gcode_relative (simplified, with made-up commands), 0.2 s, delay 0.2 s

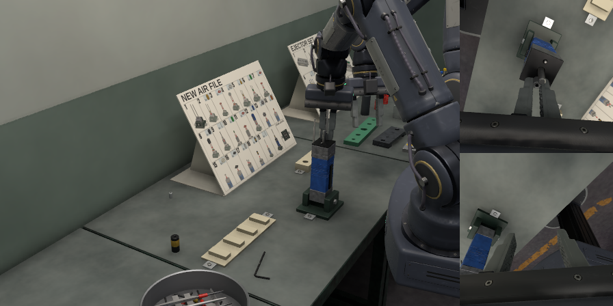R 289 -303 181, -17 30 -94, -86 -50 0, 55. L 361 -139 200, 0 0 -100, 99 13 0, 8. Base. Camera 77 1126 721, 36 -84 -41, -92 -39 -2

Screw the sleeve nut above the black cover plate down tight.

T2 G91 G1 X-2.6 Y1.6 Z-0.1 A-0.1 B0.2 C-25.5 S0.0
